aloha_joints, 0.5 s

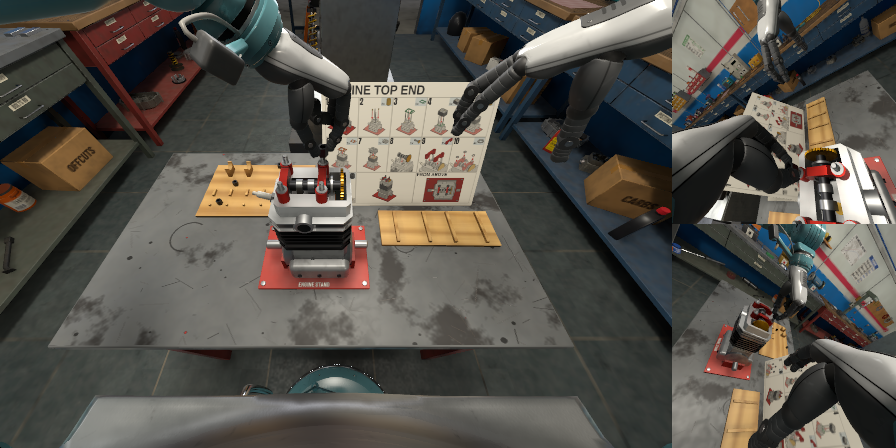R joints 123 67 -79 117 115 -75 -4, 431 -216 329, 0 0 -100, 50 87 0, 96, tips 16 -12 123, 21 105 124, 4 106 126. L joints 126 34 -91 111 100 -59 21, 462 21 296, 0 0 -100, -50 87 0, 2, tips 16 -35 124, 16 -59 125, 7 -45 62. Torso joints 216. Base. Head 0 55. Camera 179 0 498, 57 0 -82, 0 -100 0
[2.200, 0.586, -1.593, 1.938, 1.753, -1.033, 0.370, 0.02, 0.016, -0.035, 0.124, 0.016, -0.059, 0.125, 0.007, -0.045, 0.062, 2.147, 1.174, -1.384, 2.050, 2.009, -1.315, -0.075, 1.00, 0.016, -0.012, 0.123, 0.021, 0.105, 0.124, 0.004, 0.106, 0.126, 0.216, 0.000, 0.000, 0.000, 0.001, 0.959]

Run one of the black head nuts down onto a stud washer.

[2.186, 0.590, -1.602, 1.948, 1.732, -1.020, 0.376, 0.00, 0.017, -0.044, 0.122, 0.018, -0.049, 0.122, 0.007, -0.045, 0.062, 2.147, 1.174, -1.384, 2.050, 2.009, -1.315, -0.075, 1.00, 0.016, -0.013, 0.123, 0.021, 0.106, 0.124, 0.004, 0.107, 0.126, 0.216, 0.000, 0.000, 0.000, -0.001, 0.960]
